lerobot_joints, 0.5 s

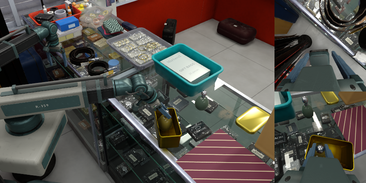R joints 71 32 32 0 -56 0, 249 -735 100, 19 -53 -83, -94 -33 0, 29. L joints -23 86 122 0 -90 23, 609 -71 59, 0 0 -100, 0 -100 0, 80. Torso joints 768. Camera -548 -700 944, 74 10 -67, 13 -99 0
{"right_j1.pos": 70.7, "right_j2.pos": 31.7, "right_j3.pos": 31.7, "right_j4.pos": 0.3, "right_j5.pos": -55.6, "right_j6.pos": -0.1, "right_grip.pos": 36, "left_j1.pos": -23.3, "left_j2.pos": 86.4, "left_j3.pos": 122.0, "left_j4.pos": 0.0, "left_j5.pos": -90.1, "left_j6.pos": 23.3, "left_grip.pos": 100, "t1.pos": 767.7}

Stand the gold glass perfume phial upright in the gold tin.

{"right_j1.pos": 70.8, "right_j2.pos": 31.6, "right_j3.pos": 31.6, "right_j4.pos": 0.4, "right_j5.pos": -55.6, "right_j6.pos": -0.2, "right_grip.pos": 55, "left_j1.pos": -23.3, "left_j2.pos": 86.5, "left_j3.pos": 122.0, "left_j4.pos": 0.0, "left_j5.pos": -90.1, "left_j6.pos": 23.3, "left_grip.pos": 100, "t1.pos": 767.6}
